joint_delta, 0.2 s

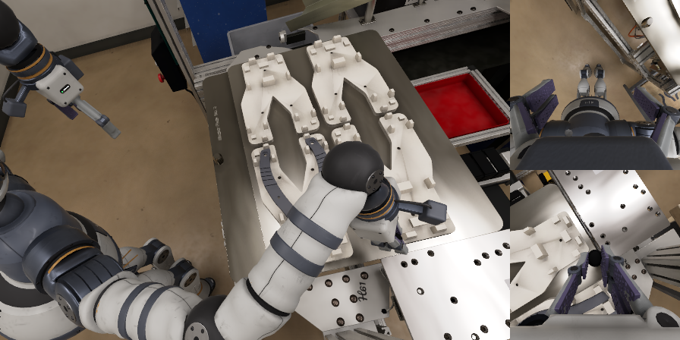R joints 159 66 55 64 -104 -100 -116, 398 -631 96, 11 -43 -89, -97 -23 -1, 20. L joints 160 5 88 76 -38 -104 77, 280 -28 192, 0 0 -100, 0 -100 0, 120. Torso joints 407. Camera 207 -554 603, 31 36 -88, 55 -82 -15

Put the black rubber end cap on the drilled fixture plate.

R485476471370478509513480 L500499500499500499500500
